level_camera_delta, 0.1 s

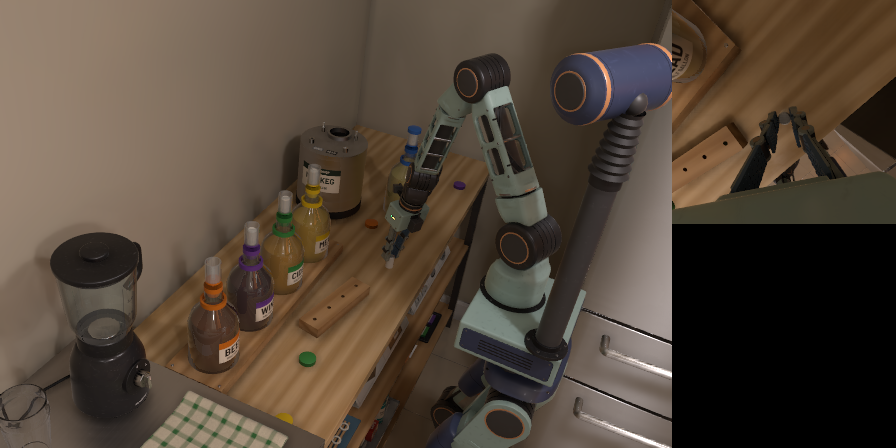R 262 1142 1558, -12 98 16, 82 1 57, 21. Base. Camera 1219, 5 56 82, 100 -9 0

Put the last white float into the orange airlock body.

R472469474500491499497 B500500500
